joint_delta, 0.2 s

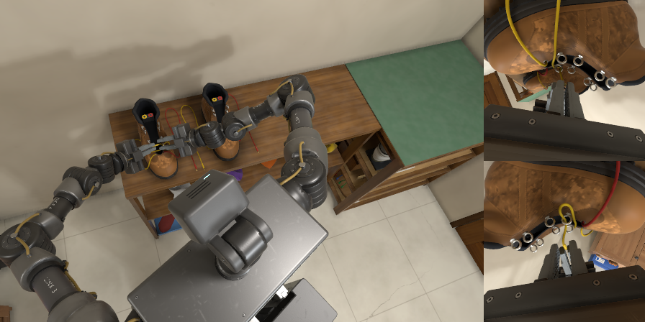R joints 63 51 -107 111 9 -21 24, 551 -158 137, 63 62 -47, -74 28 -62, 18. L joints 69 13 -99 75 -16 12 19, 565 -120 139, 7 -88 -48, 73 -28 62, 4. Torso joints 839. Base. Camera 22 92 1196, 24 -36 -90, -69 -72 10

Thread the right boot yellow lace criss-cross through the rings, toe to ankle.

R499490501486497501501500 L500500500501500499500496 B500500500
